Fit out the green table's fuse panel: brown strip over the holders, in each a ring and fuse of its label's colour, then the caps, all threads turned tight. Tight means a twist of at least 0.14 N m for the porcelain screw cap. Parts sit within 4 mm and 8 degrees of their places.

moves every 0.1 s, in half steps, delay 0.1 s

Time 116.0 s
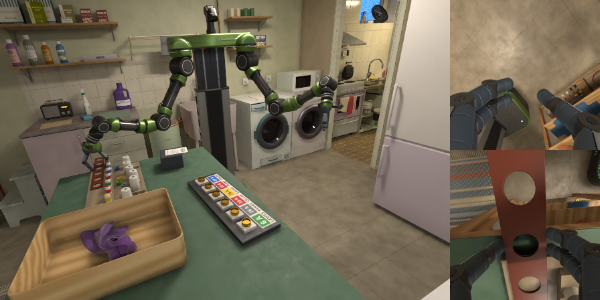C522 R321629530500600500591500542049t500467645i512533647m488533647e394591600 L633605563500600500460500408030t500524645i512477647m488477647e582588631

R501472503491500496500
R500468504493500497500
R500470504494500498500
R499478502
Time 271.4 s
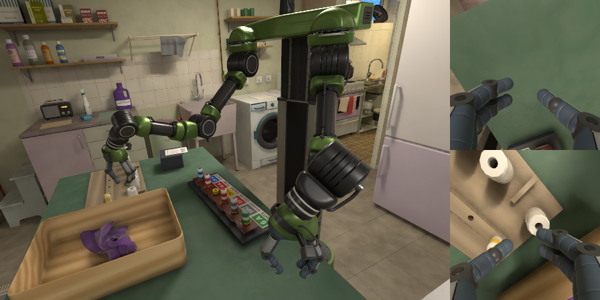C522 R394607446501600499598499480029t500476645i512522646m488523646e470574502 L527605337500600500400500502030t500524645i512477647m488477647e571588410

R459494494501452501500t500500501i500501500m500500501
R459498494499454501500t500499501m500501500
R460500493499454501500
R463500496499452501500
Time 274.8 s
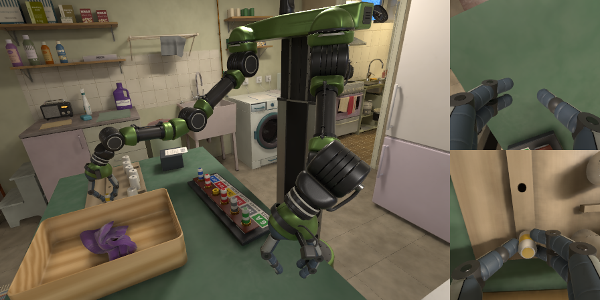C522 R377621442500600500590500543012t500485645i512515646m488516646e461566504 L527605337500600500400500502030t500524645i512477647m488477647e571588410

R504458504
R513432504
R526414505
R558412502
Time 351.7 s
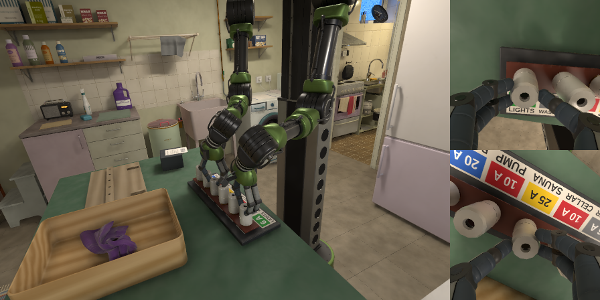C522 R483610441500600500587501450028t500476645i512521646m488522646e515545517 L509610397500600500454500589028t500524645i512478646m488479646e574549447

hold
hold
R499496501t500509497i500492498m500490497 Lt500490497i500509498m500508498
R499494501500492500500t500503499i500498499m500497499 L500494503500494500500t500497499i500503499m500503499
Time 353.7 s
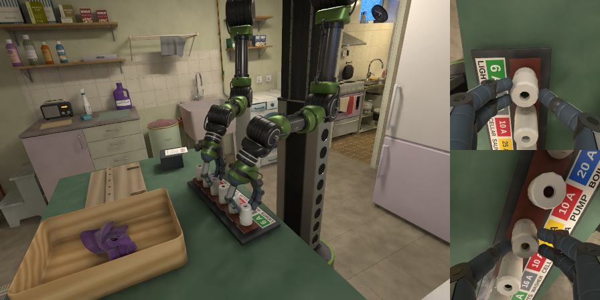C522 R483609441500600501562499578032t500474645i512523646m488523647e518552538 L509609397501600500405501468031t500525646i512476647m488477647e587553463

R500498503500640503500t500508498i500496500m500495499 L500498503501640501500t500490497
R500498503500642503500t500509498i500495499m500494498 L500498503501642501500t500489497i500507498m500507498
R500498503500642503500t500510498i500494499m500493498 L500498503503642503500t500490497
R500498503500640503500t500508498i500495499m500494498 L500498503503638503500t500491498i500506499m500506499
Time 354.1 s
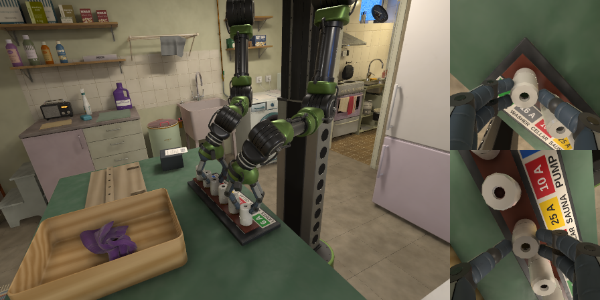C522 R483609441501600500599499512029t500476645i512522646m488522646e518549528 L509610397501600500410501544029t500524645i512478646m488478646e580552455

R500496503500604503500t500503499i500498499m500497499 L499496504501604501500t500497499i500502499m500502499
Rt500499500i500501500m500501500 Lt500501500i500499500m500499500
R499494501500486500500t500497500i500502500m500502500 L500494503500486500500t500502500i500498500m500498500
R499494501501424499500t500497500i500503500m500503500 L500494503500424500500t500503500i500497500m500497500
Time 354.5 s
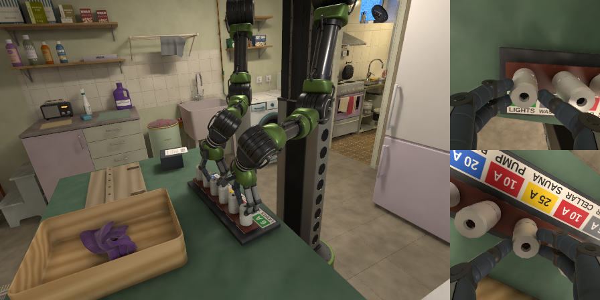C522 R483609441499600500586501449030t500476645i512523646m488523646e516546517 L509610397500600500455500589030t500524645i512477646m488477646e573549447

R500494503501382499500i500502500m500502500 L501494501500382500500
R502496504500364500500t500499500 L502496504500364500500t500502500
R502498504499360501500i500502500m500502500 L500496503500360500500m500499500
R500498503497358500500t500499500 L500498503499358501500i500498500m500499500
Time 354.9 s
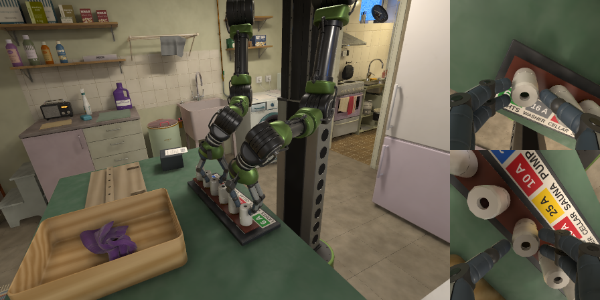C522 R483609441501600501600499501035t500473645i512525646m488526646e517549526 L509609397501600500415501553036t500527645i512474646m488475646e579551453

R499500501497362500500 L499498501499362501500m500498500
R497500500497366500500t500499500m500499500 L499500501497366500500i500500501m500500501
R497500500499396501500i500496500m500496500 L496500502497396503500t500496500i500504500m500504500
R497502500499438501500 L496502502497438503500
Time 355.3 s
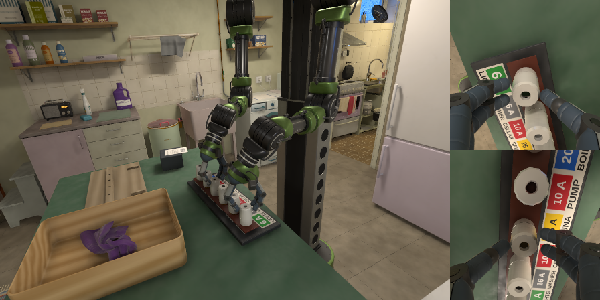C522 R483609441501600501568498573038t500472645i512527646m488527646e518551537 L509609397501600501403502475038t500528645i512473646m488473646e586553462

R500502500499500501500m500496500 L500502503499500501500i500505500m500505500
R502502504500560500500i500500501m500499500 L503502503500560500500i500501500m500500501
R503500503500604500500t500505499i500498499m500497499 L503500503500604500500t500497499i500503499m500502499
R501498501499628501500t500511497i500493498m500493498 L501500501500628500500t500493498i500505498m500504498
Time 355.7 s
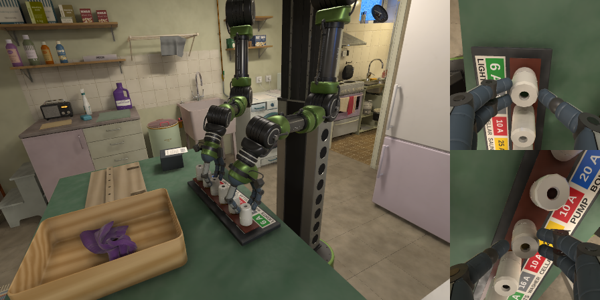C522 R483609441500600501557499582035t500471645i512523646m488523646e518552538 L508609397501600501408501462031t500525645i512476647m488477647e587553463

R500498500499636504500t500516495i500488496m500488496 L501500501501638501500t500489496i500508497m500508497
R500498500499640504500t500514496m500489497 L501498501501642501500t500488497i500509498m500508498
R499498501500642503500t500514496i500491498m500488497 L500498503501642501500t500487496i500509498m500509498
R499498501499642501500 L500498503501642501500t500486495i500510497m500510497
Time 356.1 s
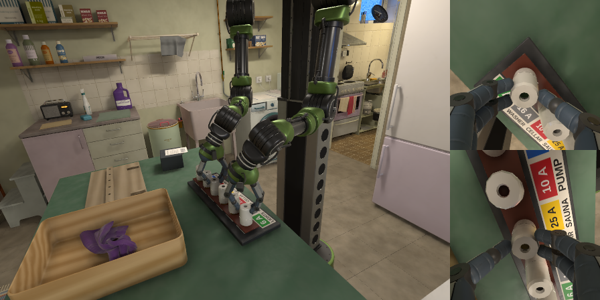C522 R483610441501600501598499520028t500476644i512520645m488522646e518550529 L509610397501600500407501536029t500524644i512478646m488478646e581552456

R497496503500622503500t500507498i500495499m500493498 L500496503501622501500t500492498i500506499m500505499
R497494503500578503500t500500499i500499500m500499500 L500494503503578500500t500499500i500501500m500501500
R499494501501516501500t500498500i500501500m500501500 L499494501503516500500t500502500i500499500m500499500
R499494501500448500500t500497500i500501500m500501500 L499494501500446500500t500503500i500497500m500497500
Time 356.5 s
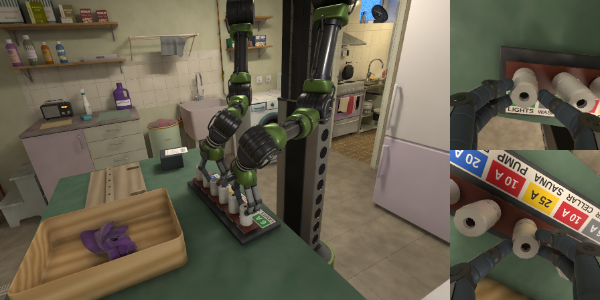C522 R483610441500600500587500451029t500476644i512521646m488523646e516546517 L509610397500600500453500588029t500524645i512477646m488478646e574549447

R500494503501396499500i500500499 L500494503500396500500
R502496504501368499500 L502494504499370499500
R502496504500358500500t500501500m500500499 L502496504500360500500
R500498503499356499500 L500498503499358501500i500499500m500499500
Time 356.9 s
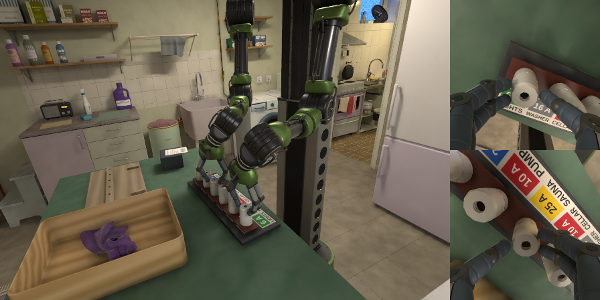C522 R483609441500600501600500492033t500473644i512523646m488524646e517548524 L509609397501600500420500560035t500527645i512475646m488475646e578551452

R499500501497358500500 L499500501499360501500t500501500i500499500m500498500
R499500499497364500500 L499500501497366500500i500499500
R499500499497380500500t500497501i500498501m500498501 L497500500499382501500t500497501i500505500m500504500
R499500499497420500500 L497500500497422503500i500505500
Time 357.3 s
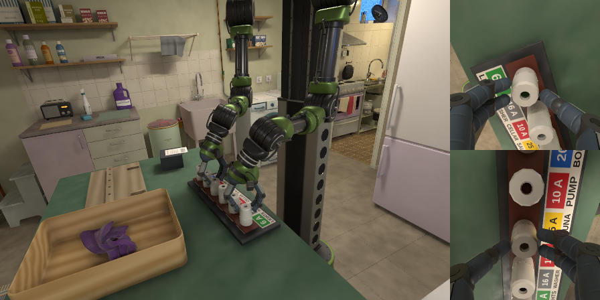C522 R483609442500600502573498568033t500473644i512523645m488524645e518551536 L509609397501600501402502483037t500528645i512474646m488474646e586553461

R500502500497472500500m500497501 L499500501497472503500
R500502503497538500500t500503500i500499500m500499500 L502500504499536501500t500499500i500501500m500501500
R502502504499588501500t500510498i500494498m500495498 L502502504500586500500t500494498i500505499m500505499
R501500501499620501500t500516496i500490497m500490497 L501502501500620500500t500487495i500509497m500509497
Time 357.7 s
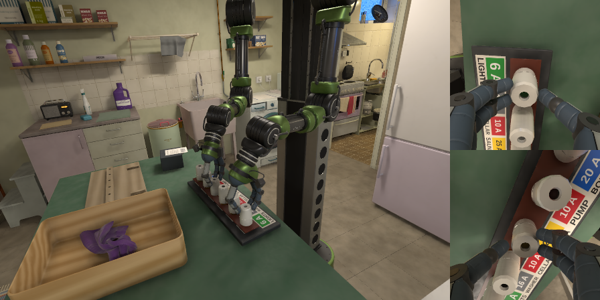C522 R483609441500600501553499585034t500471645i512522646m488523646e518552538 L508609397500600500410500457031t500525646i512477647m488477646e587553463

R500498500500634503500t500516495i500490497m500489497 L500500503501636501500t500483494i500511496m500511496
R500498500500640503500i500490497m500489497 L500500503501640501500t500485495m500510497
R500498500500642503500 L500498503501642501500t500485495i500512497m500511497
R499498501500642503500i500489497m500488497 L500498503501642501500
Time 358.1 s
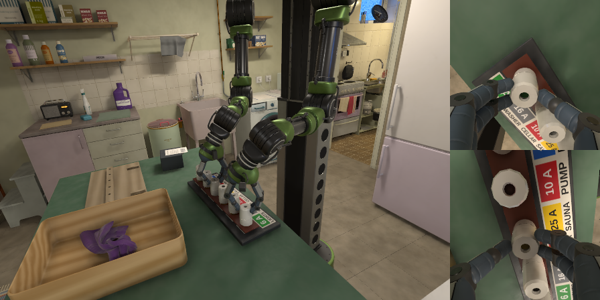C522 R483610441501600501596499528028t500476644i512520646m488522646e518550530 L508610397501600500404501528028t500524645i512478646m488478646e582552457

R499498501500636503500 L500498503501636501500
R497496503500596503500 L499498504501596501500
R497496503500552503500 L499498504503552500500
hold
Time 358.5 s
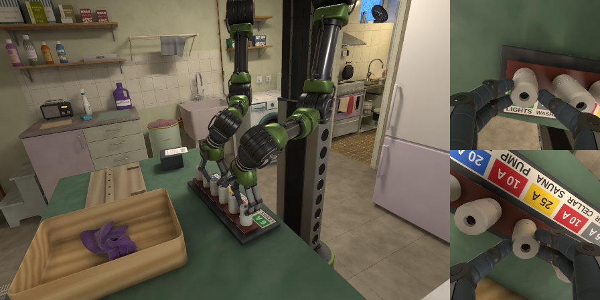C522 R483610441500600501589500454028t500476644i512520646m488522646e516546518 L509610397500600500450500587028t500524645i512478646m488478646e574550447

hold
hold
hold
Rt500506498i500494498m500493498 L500496503t500493498i500507498m500506498
R499496501500494500500t500499500i500499500m500499500 L500496503500494500500t500501500i500501500m500501500
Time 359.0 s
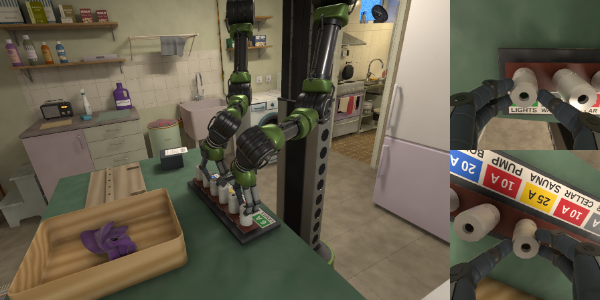C522 R483610442499600501585501447028t500476644i512521646m488522646e515545516 L509610397500600500457500590028t500523645i512478646m488478646e573549446

R499494501499462499500t500498500i500501500m500501500 L499494501500464500500t500502500i500499500m500499500
R499494501499426499500t500497500i500502500m500503500 L499494501500428500500t500502500i500497500m500497500
R499496501499400499500i500502500 L500494503500400500500t500502500i500497500m500497500
R502496504500390500500t500499500 L502496504499390501500
